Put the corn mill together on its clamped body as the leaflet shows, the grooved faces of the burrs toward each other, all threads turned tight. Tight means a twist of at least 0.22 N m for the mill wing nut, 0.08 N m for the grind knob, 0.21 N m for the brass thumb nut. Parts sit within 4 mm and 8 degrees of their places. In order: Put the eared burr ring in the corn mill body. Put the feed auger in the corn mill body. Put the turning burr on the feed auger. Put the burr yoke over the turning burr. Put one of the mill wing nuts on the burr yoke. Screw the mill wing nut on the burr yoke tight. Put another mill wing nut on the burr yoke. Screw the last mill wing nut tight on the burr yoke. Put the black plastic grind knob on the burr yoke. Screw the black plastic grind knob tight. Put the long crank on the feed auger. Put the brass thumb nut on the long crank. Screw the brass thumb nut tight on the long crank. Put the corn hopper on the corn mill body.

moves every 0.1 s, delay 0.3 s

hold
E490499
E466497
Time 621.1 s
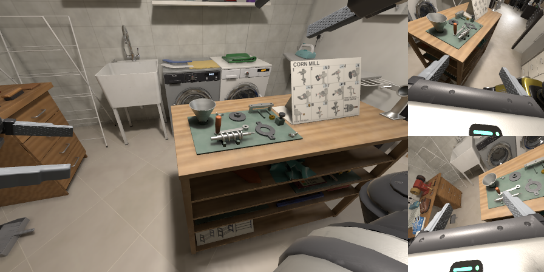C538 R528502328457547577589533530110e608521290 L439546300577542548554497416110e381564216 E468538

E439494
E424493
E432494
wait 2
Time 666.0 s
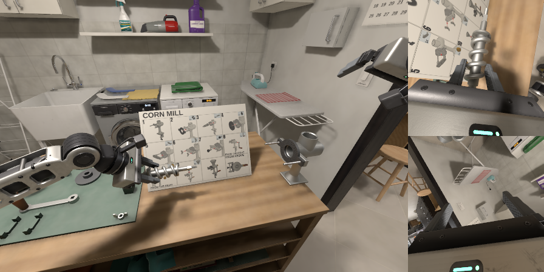C532 R595525349521547586414467539110e607554262 L461593341549576543521538410040e380566272 E514532

L564494512494502498500
L566493512493502498500
L564493512493502497500
L564493512493501497500
L564494512492500497500
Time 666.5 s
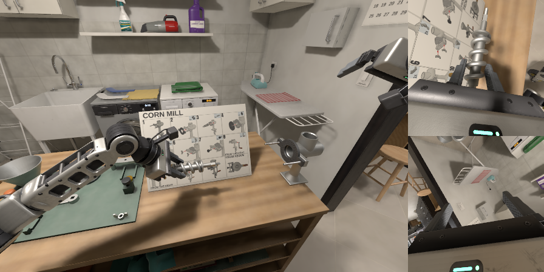C532 R595525349521547586414467539110e607554262 L485591346551578535519529406040e405579292 E514532

L564494512492500497500
L559495511493500497500e554486519
L553495510495499498500
L541496509
L530497506
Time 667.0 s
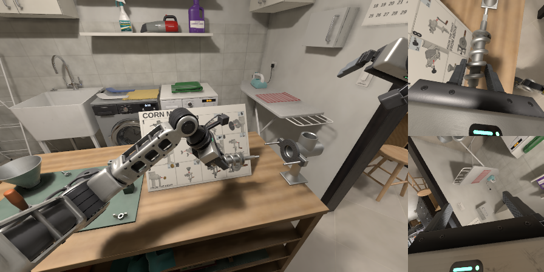C532 R595525349521547586414467539110e607554262 L519589352554581522518514403040e437576307 E514532

L516498504
hold
hold
hold
L506498501498501498500
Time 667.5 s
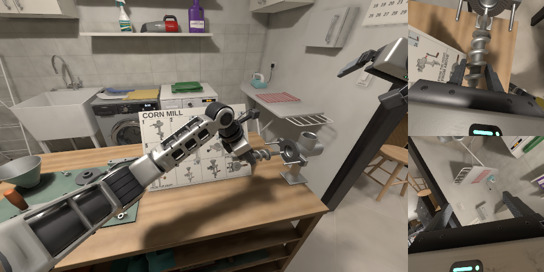C532 R595525349521547586414467539110e607554262 L536589355554582520519511402040e450572309 E514532

L514497502496501498500
L521497503
L524497504
L524498505
L524497505
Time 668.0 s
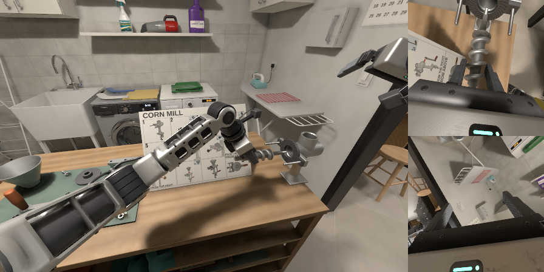C532 R595525349521547586414467539110e607554262 L540588356556581516518507402040e455570309 E514532

L523498504
L521498503
L516498503
L513498503
L512498503
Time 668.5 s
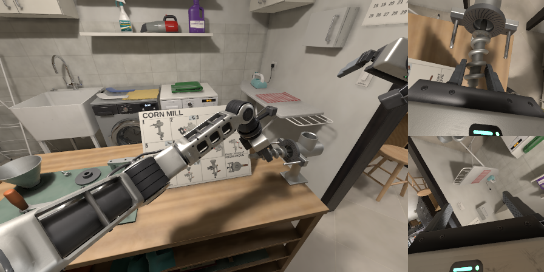C532 R595525349521547586414467539110e607554262 L553588359556581516518507402040e467564308 E514532

L513498502
L513498502
L512498503
L512498503
L513497502
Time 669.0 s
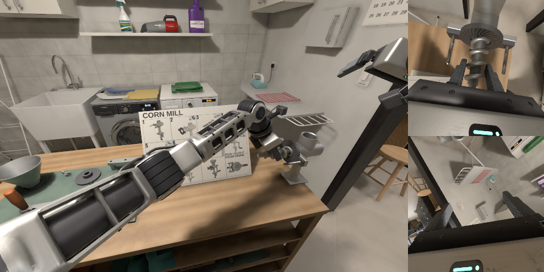C532 R595525349521547586414467539110e607554262 L560588360556581516519507402040e475559307 E514532

L513498502
L512498502
hold
hold
hold
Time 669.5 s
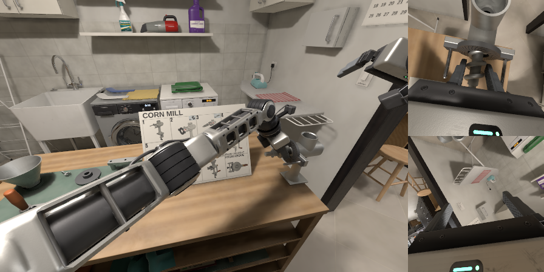C532 R595525349521547586414467539110e607554262 L567588361556581516519507402040e484551304 E514532

L500499500
hold
hold
hold
hold
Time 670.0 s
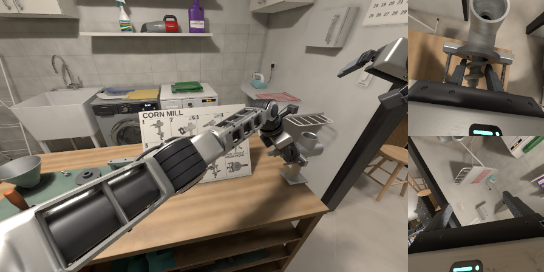C532 R595525349521547586414467539110e607554262 L568588362556581517519507402040e484550304 E514532

L500497500
hold
hold
hold
L501499500500500500517
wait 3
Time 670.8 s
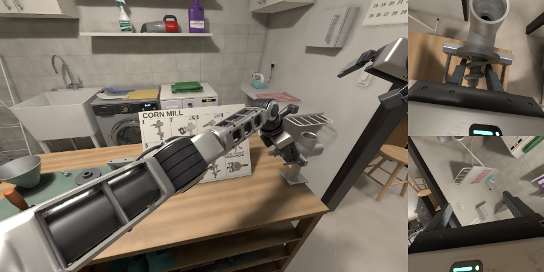C532 R595525349521547586414467539110e607554262 L568588362556581517519507402040e485549304 E514532

L498502501500500498500
L494502499500500495500
L489502498499500491500
L484502497499500488500e463538507
L482501496500500485500e460540504
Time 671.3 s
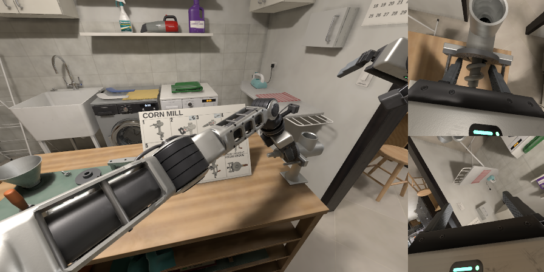C532 R595525349521547586414467539110e607554262 L568588362558580517519507402057e482553305 E514532

L481501495500500484500
L484501496500501485500
L488500497500501489500
L492500498499500493500
hold
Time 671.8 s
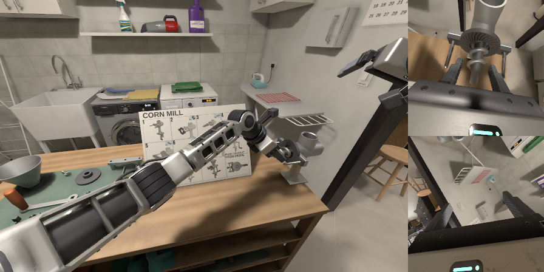C532 R595525349521547586414467539110e607554262 L559588360575564517520502402057e463573306 E514532

hold
hold
hold
L500500500500500500460
L500500500500500500460
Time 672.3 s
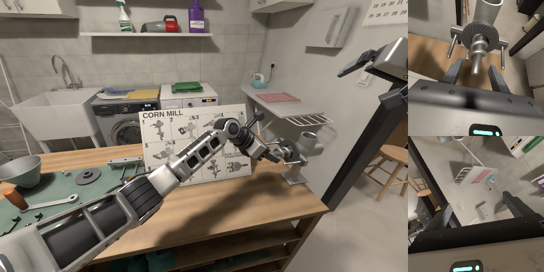C532 R595525349521547586414467539110e607554262 L556588359580557516520500402057e460576304 E514532

L500500500500500500460
L500500500500500500480
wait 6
L500501500
hold
hold
L501500500
L503500501
L505499501501500500500
L507498501
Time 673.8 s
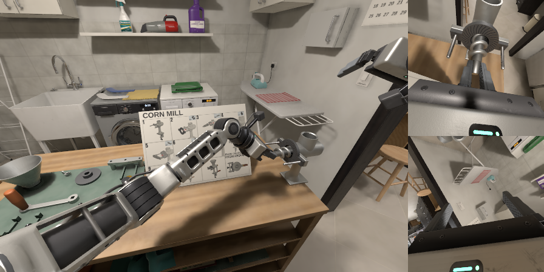C532 R595525349521547586414467539110e607554263 L557588359580557516520500402015e460576304 E514532

L507498501
L507498501500501500500
L506498501
L506499501
L506499501
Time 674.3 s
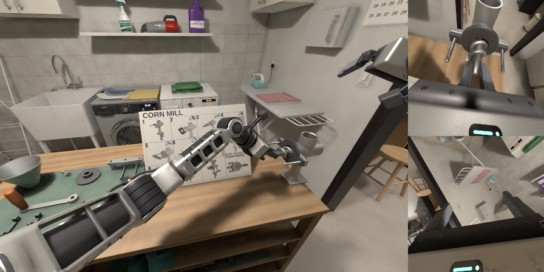C532 R595525349521547586414467539110e607554262 L559588360580558516519500402015e463574305 E514532

L507499501
L507500501
L506500501
L506500501
L506500501
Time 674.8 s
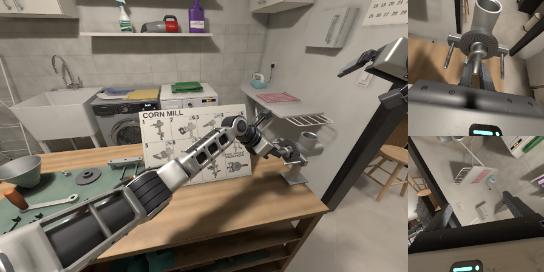C532 R595525349521547586414467539110e607554262 L562588360580558516519500402015e466572305 E514532

L507500501
L507501501
L507501501
L506501501
L506501501
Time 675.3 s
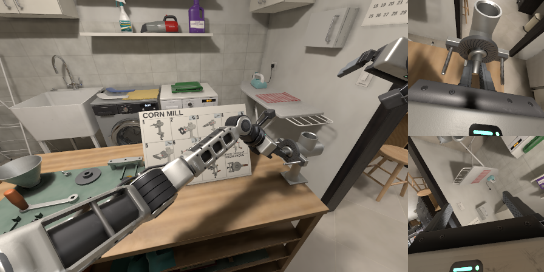C532 R595525349521547586414467539110e607554262 L566588361580558516519500402015e469570305 E514532

L506501501
L507501501
L507501501
hold
hold
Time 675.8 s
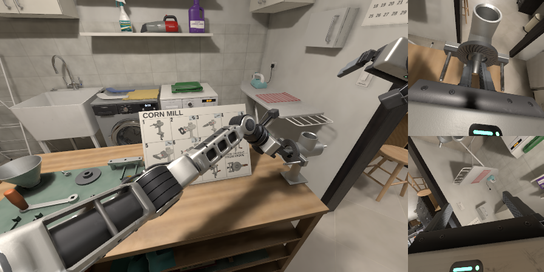C532 R595525349521547586414467539110e607554263 L568588362580558516519500402015e472568305 E514532

L501501500
hold
hold
L501501500500500499518
hold
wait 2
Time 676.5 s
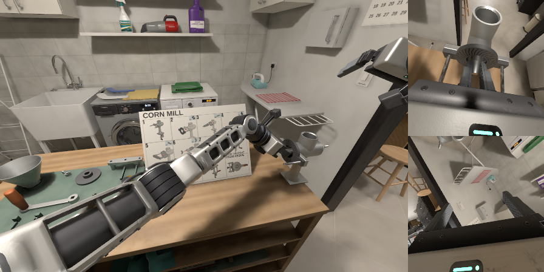C532 R595525349521547586414467539110e607554262 L569588362580558516519500402018e473567304 E514532

L497499500
L493496500
L488492498
L484487496
L482487496
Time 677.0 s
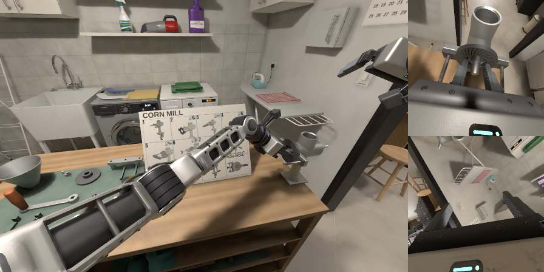C532 R595525349521547586414467539110e607554262 L569587362580557516519500402033e472568305 E514532

L485489497
L490494498
L496497499
hold
hold
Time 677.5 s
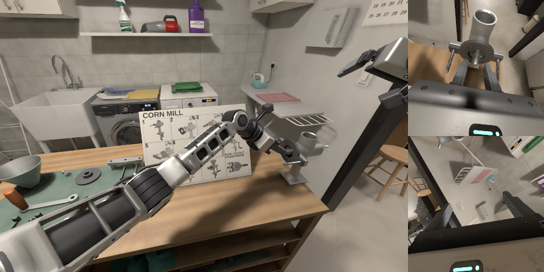C532 R595525349521547586414467539110e607554262 L561582360580557516519500402033e465572306 E514532

hold
L492494499
L481489497501500501503e482502504
L465487495504502504500e469504506
L452489493508505507500
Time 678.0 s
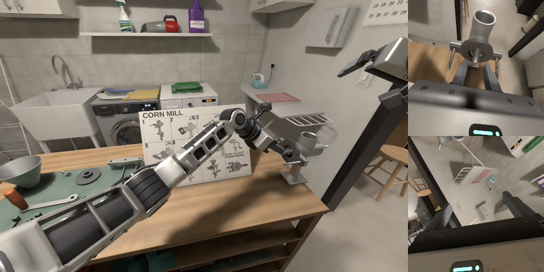C532 R595525349521547586414467539110e607554262 L559580360581557516519500402033e464572306 E514532

L441494493511507511500
L436498493514509514504
L434501492514510515500
L433502492513510515500e448495498
L432502493512510516500
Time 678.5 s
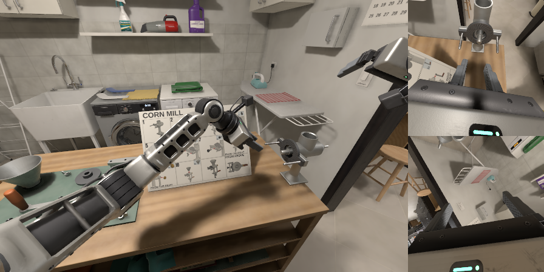C532 R595525349521547586414467539110e607554262 L534576356573566519509519402040e443574308 E514532

L432503493511510516504
L432503494510510516500
L432504495509510516500
L432505496507509516500
L432506498506509516504
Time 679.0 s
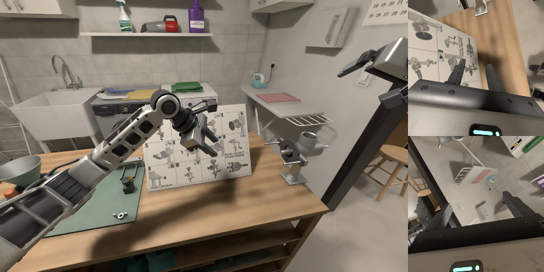C532 R595525349521547586414467539110e607554262 L498577353556579524484539409044e416571305 E514532

L432506500506509516500
L431508501505508516500
L432509502504508515500
L432510504504508515504e467479474
L433511506504508516500e471477475
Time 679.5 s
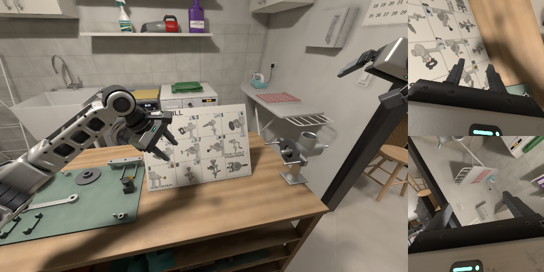C532 R595525349521547586414467539110e607554262 L462580352536589528459542419048e394564294 E514532

L433512507503508516500
L434514508502509516500
L434515510502509516504
L434515511502510516500
L434515511501511516500
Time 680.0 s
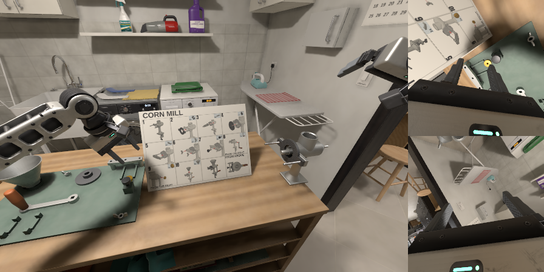C532 R595525349521547586414467539110e607554262 L426586355514594529436532430052e380553281 E514532

L434515510500511516500
L436515510500512517503
L443519510499511516500
L453524510499509513500
L471526508499506507500
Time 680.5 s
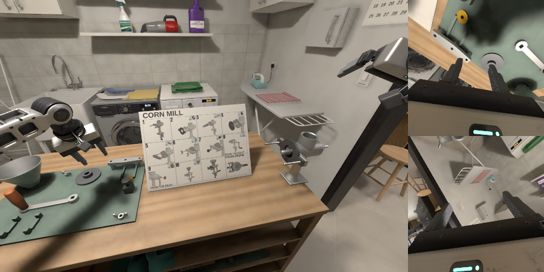C532 R595525349521547586414467539110e607554262 L391594360493595530417511445059e375548275 E514532

L488523505500502503500
L498514503
L500505501
hold
hold
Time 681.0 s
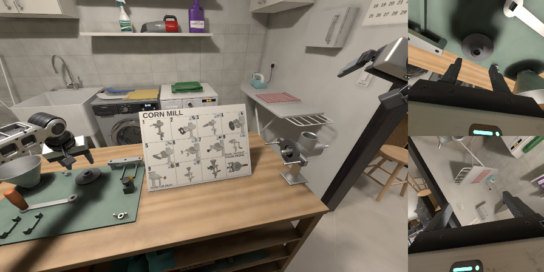C532 R595525349521547586414467539110e607554262 L377605364483594530412500452059e377551276 E514532

L500509501
L499518502
L499523503
L498522504
L499521503
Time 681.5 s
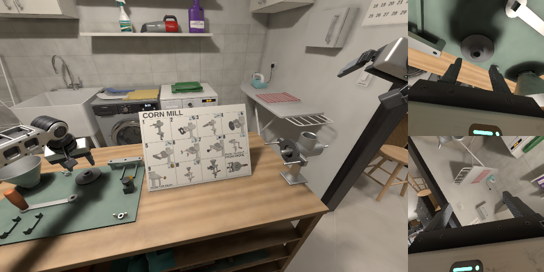C532 R595525349521547586414467539110e607554262 L377609364484594530412500452059e377553276 E514532

L499518502
L499511501
hold
hold
hold
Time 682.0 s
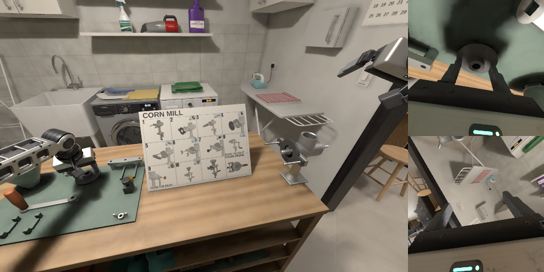C532 R595525349521547586414467539110e607554262 L377619366484594530412500452059e379557278 E514532

L500500500500500500460
L500500500500500500460
L500500500500500500460
L500500501500500500490
L500500501500500500490
L500500500500500500490
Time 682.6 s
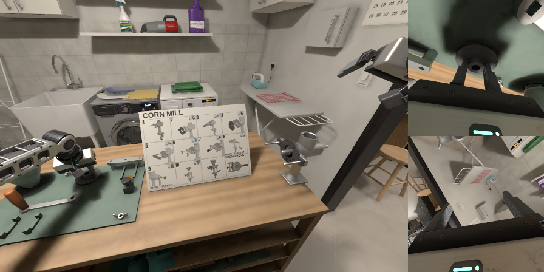C532 R595525349521547586414467539110e607554263 L377619366483594530412500452034e379557278 E514532

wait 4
L500490500
L500478500
L501462501501500500500
L504453499
L508449498
L512451497
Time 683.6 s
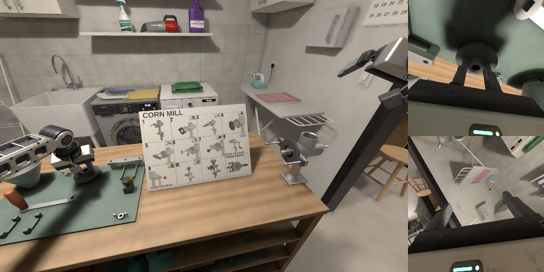C532 R595525349521547586414467539110e607554262 L377611365484594530412500452034e378554277 E514532

L516457497500502500500
L520464496501504499500
L529468495504503493500
L539468493508502487500
L550470491509502484500e491482486
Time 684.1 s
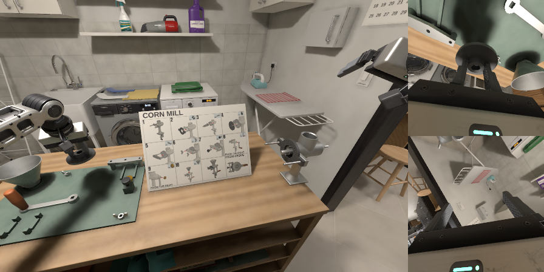C532 R595525349521547586414467539110e607554262 L384588364485594531411501455034e377549277 E514532

L559474488509503483500
L565479488509504483500
L566484487509505484500
L567486488509506484500
L568488489509506484500
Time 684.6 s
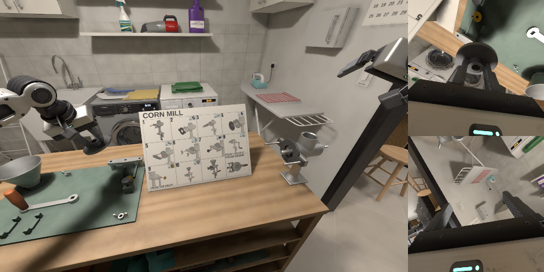C532 R595525349521547586414467539110e607554262 L411574359511589545413531462034e373541271 E514532

L569491490509506484500
L569494492509506483500
L569496494509506483500
L568499495509506483500
L568503497508505483500
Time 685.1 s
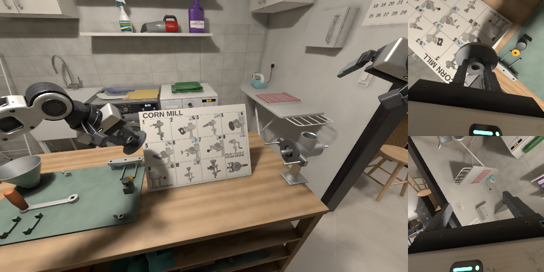C532 R595525349521547586414467539110e607554262 L446569354539573555422559477034e374545273 E514532

L568506499508505482500
L568510500507505481500
L566512501506504481500
L565515503505504481500
L564516504504504481500e547546504
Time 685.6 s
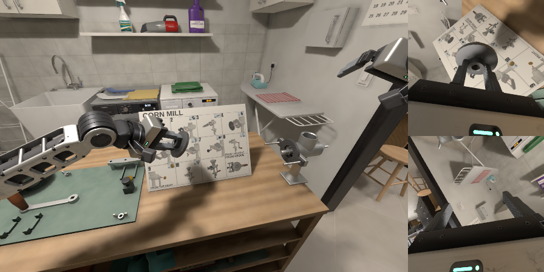C532 R595525349521547586414467539110e607554262 L481572353564549559443582494034e387567284 E514532

L563518504503504480500e549542500
L563517503502504479500e551538497
L563518503501504479500e552531497
L562516503500504479500e551521500
L558513504499504483500
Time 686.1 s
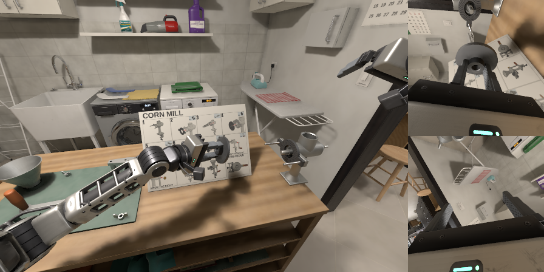C532 R595525349521547586414467539110e607554262 L515581355580520557475597502034e412590286 E514532

L553508505499503488500
L549504506
L546501506
L538499505
L528498504
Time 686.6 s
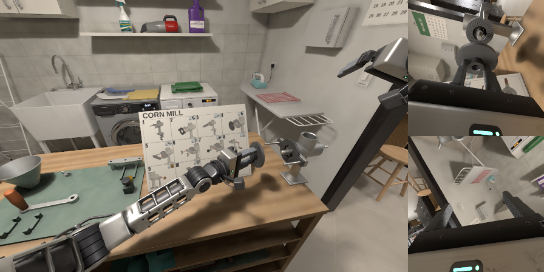C532 R595525349521547586414467539110e607554262 L544587358585500552500600501034e437595289 E514532

L515499502
hold
hold
L500498499
hold
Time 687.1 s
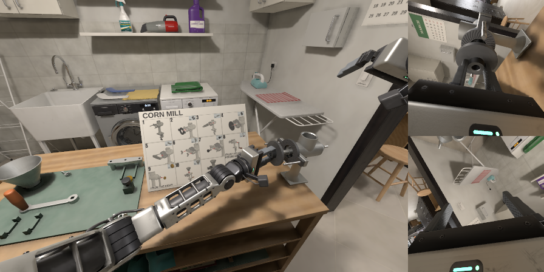C532 R595525349521547586414467539110e607554262 L556587360585500552499600501034e449594291 E514532

L502498500501500499500
L505499500
L506499500
L506498500500501499500
L506498500
L506499500
L506499500
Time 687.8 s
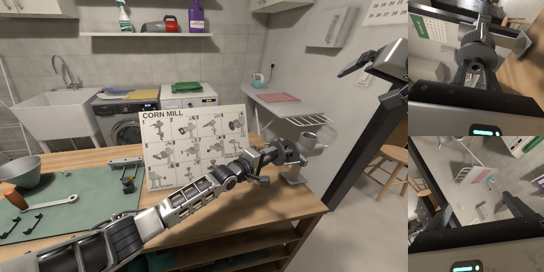C532 R595525349521547586414467539110e607554262 L558587360585499552500600502034e451593292 E514532

L505499501
L505499501
L506499501
L506498501
L506498501
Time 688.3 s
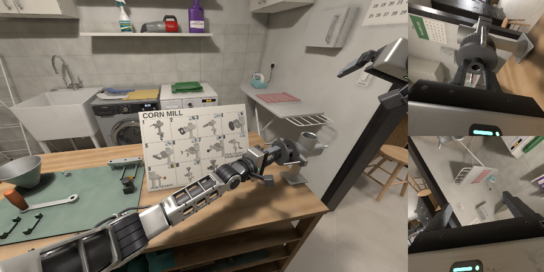C532 R595525349521547586414467539110e607554262 L561587360586499551500600502034e454592293 E514532

L505498501
L505498500
L506498500
L506499501
L506499501
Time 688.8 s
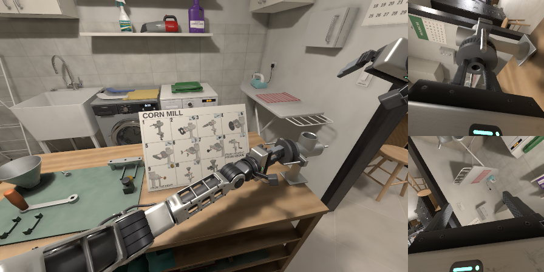C532 R595525349521547586414467539110e607554262 L564587361586499551500600501034e457590293 E514532

L505498500
L505498500
L505498501
hold
hold
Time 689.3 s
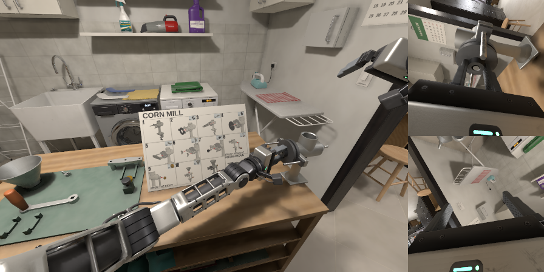C532 R595525349521547586414467539110e607554262 L567587362586499551500600501034e460589294 E514532

L501498499
hold
hold
L501499500500500499518
hold
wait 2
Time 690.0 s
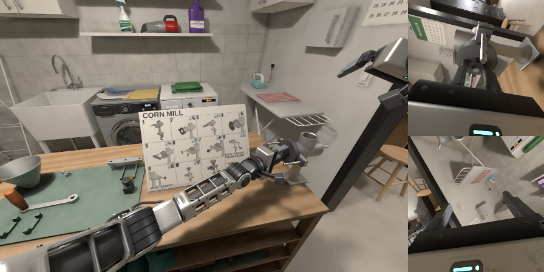C532 R595525349521547586414467539110e607554262 L568587362586499551500600501044e461588294 E514532

L497503499
L491502498
L484501497
L479501497
L479501496
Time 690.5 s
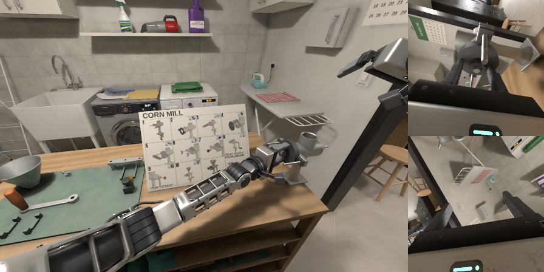C532 R595525349521547586414467539110e607554262 L567587361586499551501600501052e459589294 E514532

L482500497
L489500498
L495500499
hold
L500500500
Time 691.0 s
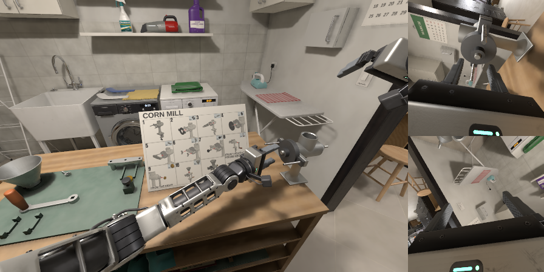C532 R595525349521547586414467539110e607554262 L558587360586499551501600501052e450593292 E514532

hold
L495500499
L486500497
L473499494499500501500
L460496490497500503500
L450494486494501505500e451503492
L445492482490502507500e444496495
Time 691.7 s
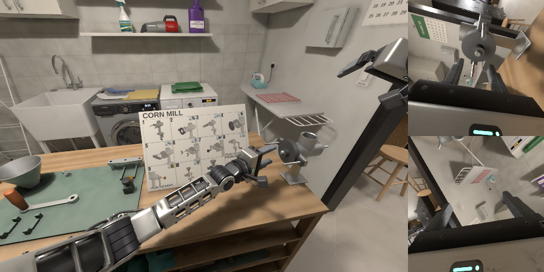C532 R595525349521547586414467539110e607554262 L553587359586499551500600501052e444595290 E514532

L442490480488501508500e442489495
L441489479487501508500e443483494
L441488480486500508500e444476494
L441489479484500508500
L440489481483499507500
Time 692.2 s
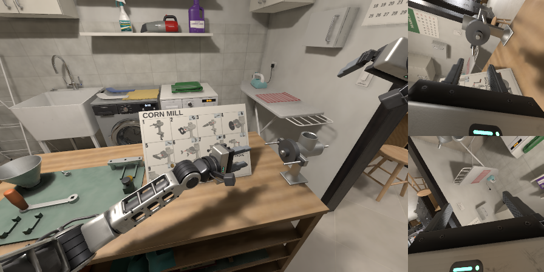C532 R595525349521547586414467539110e607554262 L525583350585516549489598486052e416592286 E514532

L439491483481498507500
L438492487479496507503
L437494492478494506500
L436496499477492506500
L435498507475490506500
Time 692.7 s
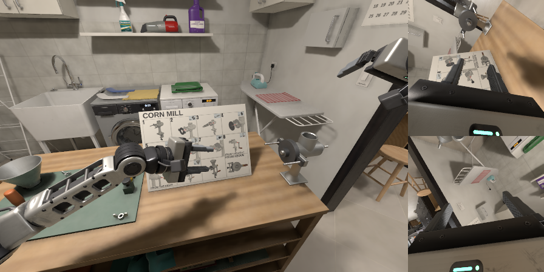C532 R595525349521547586414467539110e607554262 L493578340580542542477587457054e388572280 E514532

L436500514475489506500
L438502520476488506500
L440504527477487507500
L442507532479486508500
L445510536480486508500
